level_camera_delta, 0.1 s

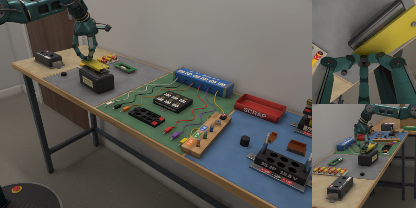R -282 349 1018, -2 100 -5, -44 -5 -90, 18, tips 0 -17 151, 15 9 152, -16 9 152. Base. Camera 1272, 1 49 87, 100 -2 0

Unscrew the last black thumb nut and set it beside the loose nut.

R500502500500499500485t500517491i479488486m522487486 B500500500
